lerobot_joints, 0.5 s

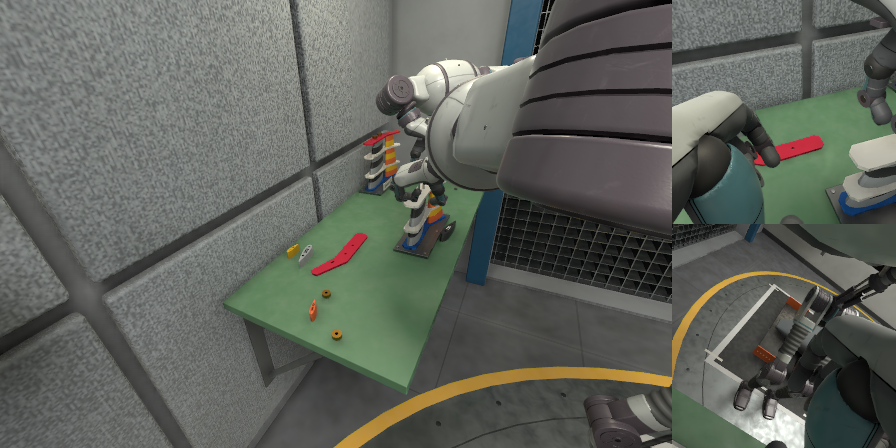R joints 128 58 -100 95 127 -113 -126, 603 -357 1093, 0 2 -100, -98 20 1, 36, tips 23 20 141, 23 97 142, 9 54 93. L joints 133 19 -109 113 59 -46 107, 636 -226 1068, -12 -43 -90, -97 24 1, 35, tips 23 -20 139, 23 -96 141, 9 -54 93. Torso joints 456. Base. Camera 613 524 1422, 29 -82 -49, -95 -29 -8
{"right_j1.pos": 128.1, "right_j2.pos": 57.9, "right_j3.pos": -100.4, "right_j4.pos": 95.2, "right_j5.pos": 126.7, "right_j6.pos": -112.9, "right_j7.pos": -125.9, "right_grip.pos": 30, "right_thumb_x.pos": 22.7, "right_thumb_y.pos": 19.5, "right_thumb_z.pos": 140.8, "right_index_x.pos": 22.8, "right_index_y.pos": 97.3, "right_index_z.pos": 142.3, "right_middle_x.pos": 8.9, "right_middle_y.pos": 53.8, "right_middle_z.pos": 93.0, "left_j1.pos": 133.5, "left_j2.pos": 19.1, "left_j3.pos": -109.1, "left_j4.pos": 112.7, "left_j5.pos": 58.9, "left_j6.pos": -45.7, "left_j7.pos": 107.1, "left_grip.pos": 29, "left_thumb_x.pos": 23.3, "left_thumb_y.pos": -20.1, "left_thumb_z.pos": 139.3, "left_index_x.pos": 23.2, "left_index_y.pos": -96.3, "left_index_z.pos": 140.8, "left_middle_x.pos": 8.9, "left_middle_y.pos": -54.2, "left_middle_z.pos": 93.0, "t1.pos": 455.6, "forward.pos": 0.0, "left.pos": 0.0, "turn_left.pos": 0.0}

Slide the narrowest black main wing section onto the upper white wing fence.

{"right_j1.pos": 128.1, "right_j2.pos": 57.9, "right_j3.pos": -100.4, "right_j4.pos": 95.3, "right_j5.pos": 126.7, "right_j6.pos": -112.9, "right_j7.pos": -125.8, "right_grip.pos": 91, "right_thumb_x.pos": 19.7, "right_thumb_y.pos": -11.8, "right_thumb_z.pos": 151.7, "right_index_x.pos": 33.3, "right_index_y.pos": 128.5, "right_index_z.pos": 153.7, "right_middle_x.pos": 8.7, "right_middle_y.pos": 120.3, "right_middle_z.pos": 153.7, "left_j1.pos": 133.5, "left_j2.pos": 19.2, "left_j3.pos": -109.1, "left_j4.pos": 112.7, "left_j5.pos": 58.9, "left_j6.pos": -45.7, "left_j7.pos": 107.1, "left_grip.pos": 30, "left_thumb_x.pos": 23.5, "left_thumb_y.pos": -19.9, "left_thumb_z.pos": 139.4, "left_index_x.pos": 23.2, "left_index_y.pos": -96.1, "left_index_z.pos": 140.8, "left_middle_x.pos": 8.9, "left_middle_y.pos": -54.5, "left_middle_z.pos": 92.5, "t1.pos": 455.6, "forward.pos": 0.0, "left.pos": 0.0, "turn_left.pos": 0.0}
